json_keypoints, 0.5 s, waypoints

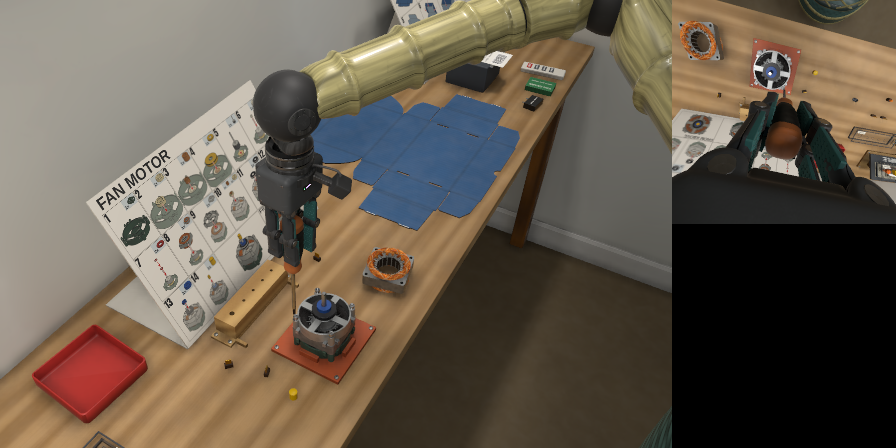R 674 -250 247, 1 2 -100, 10 99 2, 27. Camera 277 323 921, 36 -64 -68, -87 -50 0
{"arm": {"points": [672.4, -252.5, 367.4, 671.5, -273.4, 247.0, 676.1, -226.9, 247.9]}}

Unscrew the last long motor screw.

{"arm": {"points": [670.9, -250.3, 367.7, 664.5, -255.0, 247.6, 682.6, -245.5, 248.0]}}
